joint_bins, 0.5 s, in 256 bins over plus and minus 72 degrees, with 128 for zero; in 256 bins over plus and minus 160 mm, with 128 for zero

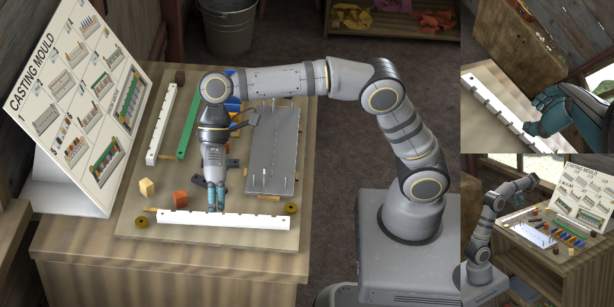R joints -3 21 8 72 34 82 -83, 478 172 93, 0 0 -100, 0 100 0, 31, tips 13 18 104, 20 61 105, 5 62 105. Torso joints 359. Base. Camera 360 1114 1112, 7 -72 -69, -100 -9 -1

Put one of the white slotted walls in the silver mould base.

128 129 129 135 129 121 123 100 128 128 128 128 128 128 128 128 128 128 128 128 128
